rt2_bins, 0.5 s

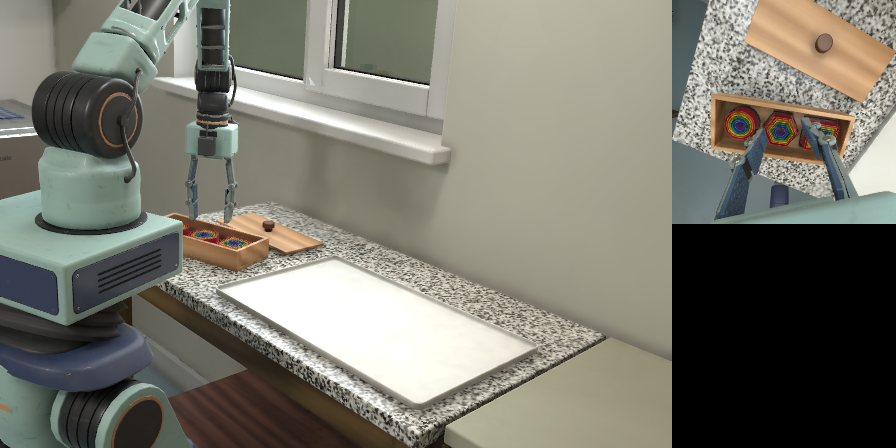R 514 158 85, 0 0 -100, 37 -93 0, 61. Base. Camera -702 -750 557, 85 43 -31, 47 -88 6

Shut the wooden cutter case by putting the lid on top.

0 178 111 132 128 129 64 177 128 128 128
